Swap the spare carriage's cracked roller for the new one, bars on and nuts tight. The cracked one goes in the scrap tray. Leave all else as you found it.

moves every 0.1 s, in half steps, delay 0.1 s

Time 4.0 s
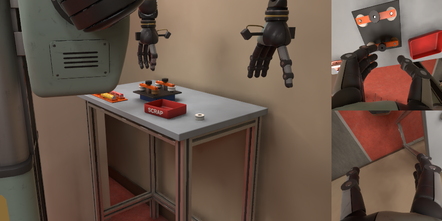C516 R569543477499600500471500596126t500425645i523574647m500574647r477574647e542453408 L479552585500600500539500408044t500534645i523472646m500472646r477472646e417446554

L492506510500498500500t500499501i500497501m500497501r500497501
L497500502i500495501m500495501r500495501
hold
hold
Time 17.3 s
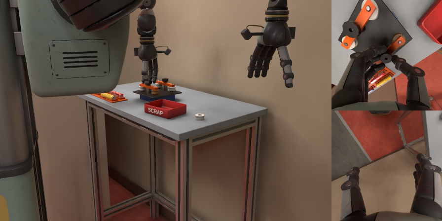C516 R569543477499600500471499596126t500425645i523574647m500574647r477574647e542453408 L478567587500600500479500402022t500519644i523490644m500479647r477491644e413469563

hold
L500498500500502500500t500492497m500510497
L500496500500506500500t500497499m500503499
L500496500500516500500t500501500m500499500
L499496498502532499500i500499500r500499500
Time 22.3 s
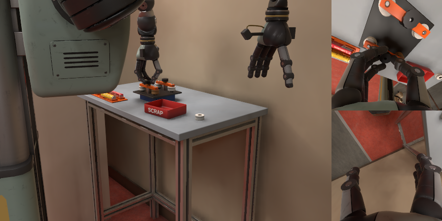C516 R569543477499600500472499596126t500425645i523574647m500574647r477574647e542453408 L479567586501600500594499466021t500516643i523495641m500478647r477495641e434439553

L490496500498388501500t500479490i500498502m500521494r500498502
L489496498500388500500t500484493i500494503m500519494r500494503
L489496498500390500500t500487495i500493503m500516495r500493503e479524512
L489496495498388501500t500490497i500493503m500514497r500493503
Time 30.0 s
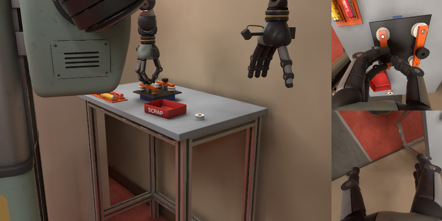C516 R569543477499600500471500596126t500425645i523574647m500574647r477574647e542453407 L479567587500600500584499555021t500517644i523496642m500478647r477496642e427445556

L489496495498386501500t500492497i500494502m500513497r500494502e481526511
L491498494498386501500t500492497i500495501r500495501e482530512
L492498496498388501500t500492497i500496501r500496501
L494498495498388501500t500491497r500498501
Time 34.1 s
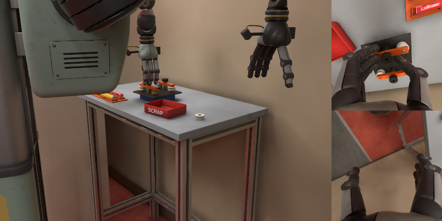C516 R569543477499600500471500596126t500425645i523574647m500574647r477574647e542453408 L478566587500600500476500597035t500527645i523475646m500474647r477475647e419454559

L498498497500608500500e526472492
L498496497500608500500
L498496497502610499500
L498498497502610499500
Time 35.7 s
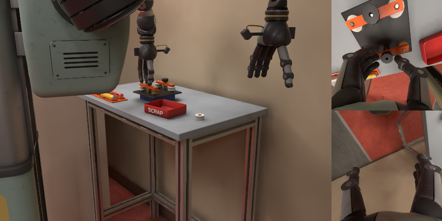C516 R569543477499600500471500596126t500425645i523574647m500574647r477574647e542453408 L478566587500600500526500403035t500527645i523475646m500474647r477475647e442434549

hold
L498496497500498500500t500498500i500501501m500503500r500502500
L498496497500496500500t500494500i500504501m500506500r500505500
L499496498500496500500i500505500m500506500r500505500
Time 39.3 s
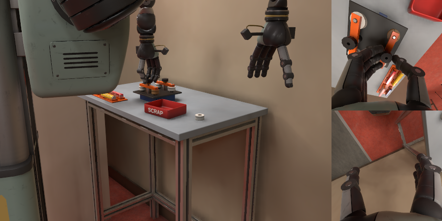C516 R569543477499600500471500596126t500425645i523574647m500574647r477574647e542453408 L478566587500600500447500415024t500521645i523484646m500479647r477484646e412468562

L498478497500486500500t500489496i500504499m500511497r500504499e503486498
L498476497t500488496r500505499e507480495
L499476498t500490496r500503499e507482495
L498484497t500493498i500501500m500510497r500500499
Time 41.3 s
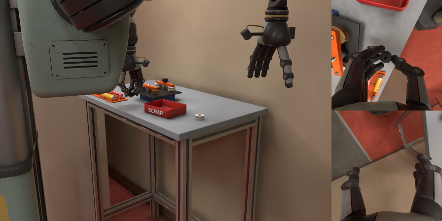C516 R569543477499600500471500596126t500425645i523574647m500574647r477574647e542453408 L461576566500600500438500422022t500518645i523487645m500479648r477487645e402458554

L498532497t500498500r500497501
L498522497t500498500i500497501m500507498
L501510497t500498499m500506498r500498500
hold
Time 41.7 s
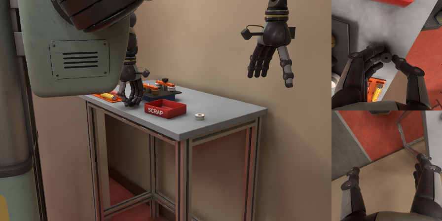C516 R569543477499600500471499596126t500425645i523574647m500574647r477574647e542453408 L461584566500600499438500422023t500520646i523484646m500480647r477485646e405462557

L499500498m500505499
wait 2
Lt500499500m500502500
Lt500501500m500499500
Li500499500r500499500
Lt500501500i500498500m500499500
Lt500501500i500498500m500499500r500498500
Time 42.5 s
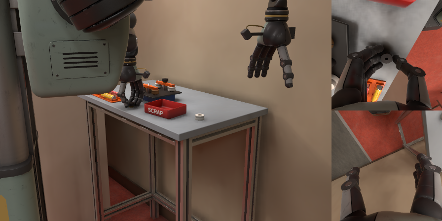C516 R569543477499600500471500596126t500425645i523574647m500574647r477574647e542453408 L461585566501600500438500422025t500522645i523483646m500479647r477484646e405462558

L499494498t500504500i500496500m500497500r500496500
L499482498t500506499i500493500m500495499r500492500
L499466498t500504499m500496499
L498452497
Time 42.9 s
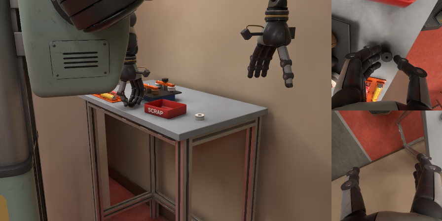C516 R569543477499600500471500596126t500425645i523574647m500574647r477574647e542453408 L461582566500600500438500422033t500526645i523478646m500475647r477478646e404462557

L498440497t500501500
L498436497i500499500m500501500
L500438500m500501500
L513442515500504500500
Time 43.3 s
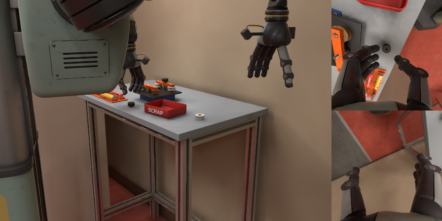C516 R569543477499600500471500596126t500425645i523574647m500574647r477574647e542453408 L461572566501600500438500422035t500527645i523475646m500474646r477475646e401455553

L525446534501510502500
L541464552501518502500
L554482565500522500500
L557498570500524500500
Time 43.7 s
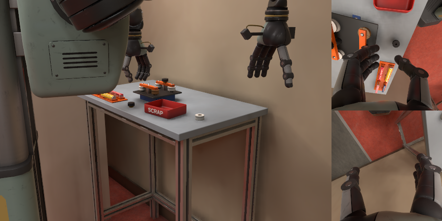C516 R569543477499600500471499596126t500425645i523574647m500574647r477574647e542453408 L468561575500600500430500428035t500527645i523475646m500475646r477475646e403454553

L551510564500522500500
L533532541500514500500
L514546517502506499500
L501542502
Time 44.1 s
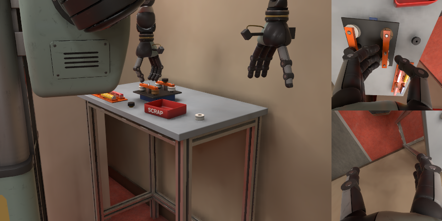C516 R569543477499600500471500596126t500425645i523574647m500574647r477574647e542453408 L477566587500600499422499438035t500527645i523475646m500475646r477475646e413463561

L498526497
L498512497
hold
hold
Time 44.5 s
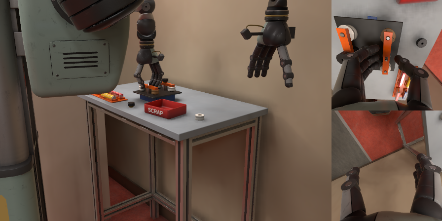C516 R569543477499600500471499596126t500425645i523574647m500574647r477574647e542453407 L477571587500600500421500438035t500527645i523475646m500475646r477475646e414467563

hold
L498498497500502500500t500499500i500501500m500501500r500501500
Lt500495500i500505500m500505500r500504500
Lt500492500i500508500m500508500r500508500
L501498497t500489500i500510500m500510500r500510500
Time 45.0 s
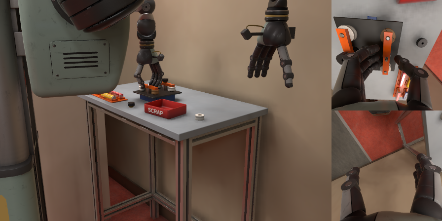C516 R569543477499600500471500596126t500425645i523574647m500574647r477574647e542453408 L477571587500600500421500439032t500526645i523476646m500476646r477476646e414467563

Lt500496499i500501500m500502500r500501500
Lt500484494i500508498m500508498r500508498
L498498497t500499500i500502500m500502500r500502500
Li500504501m500504501r500503501
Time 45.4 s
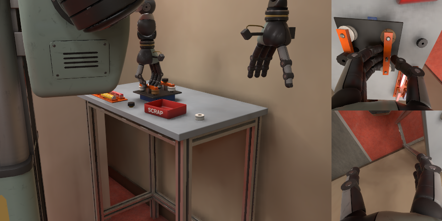C516 R569543477499600500471500596126t500425645i523574647m500574647r477574647e542453408 L478571587500600500421500439017t500518644i523483646m500483646r477482646e415467563

L499488498t500495498i500503499m500503499r500502499
L498480497500502500500t500478489i500511495m500511495r500511495
L498478497500514500500t500466478i500518491m500518491r500518491
L498484497500530500500t500466477i500519491m500519491r500518492e506488498
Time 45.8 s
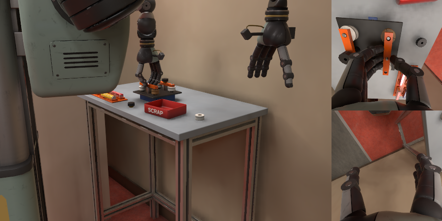C516 R569543477499600500471500596126t500425645i523574647m500574647r477574647e542453408 L478569587500600500421500439011t500515643i523486646m500486646r477486646e414466562

L498492497500550500500t500467478i500521490m500520491r500518492e509486499
L499496498502568499500t500468479r500519492
L499498498502578499500t500469480m500521490
L499496498502580499500
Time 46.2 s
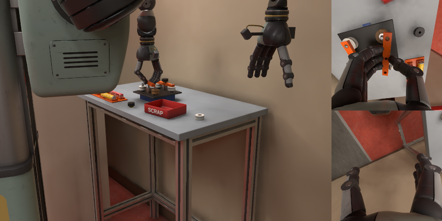C516 R569543477499600500471499596126t500425645i523574647m500574647r477574647e542453408 L478568587500600500404500471009t500512642i523485646m500486646r477486646e415463562

L498498497500580500500
L498498497500582500500
L498498497502580499500
L498498497502578499500
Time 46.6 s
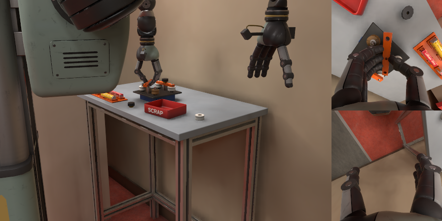C516 R569543477499600500471500596126t500425645i523574647m500574647r477574647e542453408 L478568587500600499403500523009t500512642i523485646m500486646r477486646e417460561

L498502497502570499500
L499506498500558500500
L498514497500538500500e517500503
L498518497500518500500
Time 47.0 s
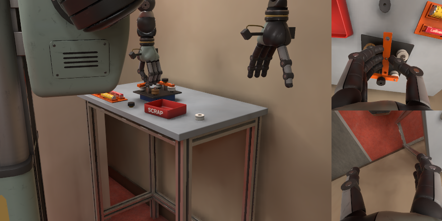C516 R569543477499600500471500596126t500425645i523574647m500574647r477574647e542453408 L478569587500600500432500574009t500512642i523485646m500486646r477486646e419457560

L498512497502506499500
hold
L498498497500500500500
hold
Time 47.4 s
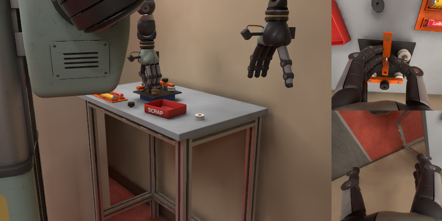C516 R569543477499600500471500596126t500425645i523574647m500574647r477574647e542453408 L478571587500600500439500579009t500512642i523485646m500486646r477486646e420457561

hold
Lt500476487i500516493m500517493r500515494
Lt500491496i500506498m500506498r500505498
Lt500501500i500499500m500499500r500499500
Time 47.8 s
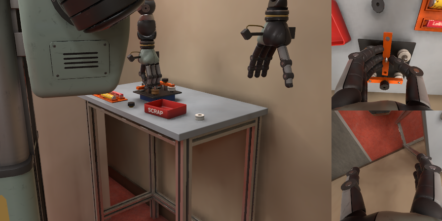C516 R569543477499600500471500596126t500425645i523574647m500574647r477574647e542453408 L478571587500600500439500579009t500512642i523485646m500486646r477486646e420457561

hold
Li500499500m500499500
L498496497t500500499i500499500r500499500
L498482497t500502500i500497500m500497500r500497500
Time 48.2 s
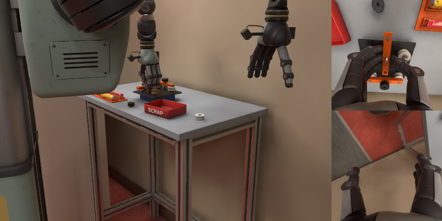C516 R569543477499600500471500596126t500425645i523574647m500574647r477574647e542453408 L478571587500600500439500579013t500515642i523483646m500484646r477484646e420457561

L499466496500498500500t500508501i500492500m500491500r500491500
L501456494500484500500t500515502i500490500m500488500r500489500
L503456491500466500500t500514502i500490500m500489500r500490500
L507474485500442500500m500494500
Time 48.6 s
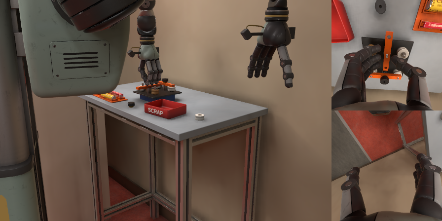C516 R569543477499600500471500596126t500425645i523574647m500574647r477574647e542453408 L478566587500600500435500576027t500521643i523477646m500476646r477477646e419454559

L510490483500418500500t500505501
L512498482500408500500m500499500r500498500
L513498479500406500500
L514498478498404501500
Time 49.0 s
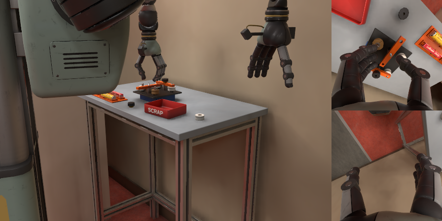C516 R569543477499600500471500596126t500425645i523574647m500574647r477574647e542453408 L480563584500600500405500531042t500530645i523471646m500471646r477471646e417457560

L514498478498404501500t500501500e506526513
L513502479500406500500e508524512
L511512480500414500500e513512508
L507534485500442500500e517518510
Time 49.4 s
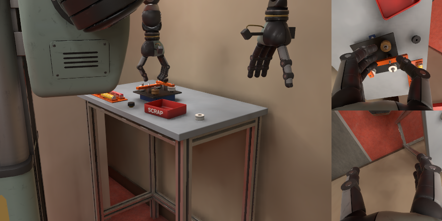C516 R569543477499600500471499596126t500425645i523574647m500574647r477574647e542453408 L484563580500600500408500462043t500531645i523470646m500470646r477470646e417463562

L500554493500476500500e516532513
L501550497e509536513
L499532498e508524509
L498514497e506514505
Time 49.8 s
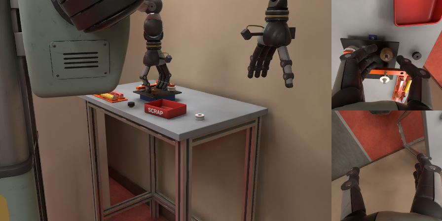C516 R569543477499600500471499596126t500425645i523574647m500574647r477574647e542453408 L485572578500600500421500439043t500531645i523470646m500470646r477470646e419467564

L497502495500500500500
hold
hold
Lt500499500i500501500m500501500r500501500
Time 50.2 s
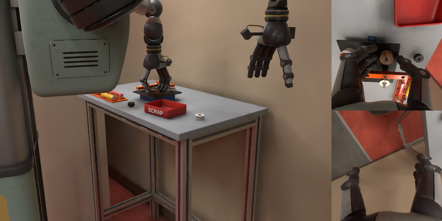C516 R569543477499600500471499596126t500425645i523574647m500574647r477574647e542453408 L485575578500600500421500439043t500531645i523470646m500470646r477470646e420469565

Lt500495500i500504500m500505500r500504500
Lr500508500
L499496498i500504500m500505500r500504500
Lt500496500i500504500m500505500r500504500
Lt500496500m500505500r500504500
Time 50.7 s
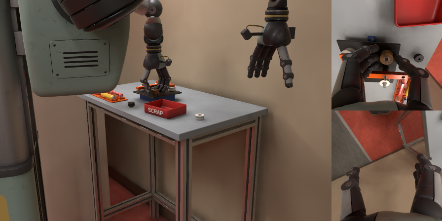C516 R569543477499600500471500596126t500425645i523574647m500574647r477574647e542453408 L485575578500600500421500439035t500527645i523474646m500475646r477476646e420469565

Lt500496500i500504500
L498494497t500494499i500502500
L498480497t500479491i500509497m500511496r500509497
L496466498t500467482i500516494m500519492r500516494
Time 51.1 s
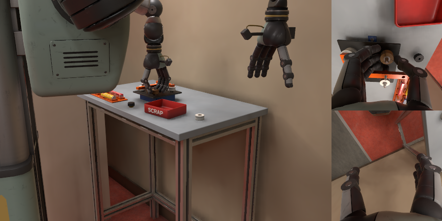C516 R569543477499600500471500596126t500425645i523574647m500574647r477574647e542453408 L485574578500600500421500439029t500524645i523478646m500477647r477479646e420468565

L498454497t500470484i500514495m500520492
L502446496502504499500t500475489i500508498m500523492r500508498
L509446482502522499500t500483494i500501501m500521494r500500501
L511452459500546500500t500491498i500498502m500522495r500496503
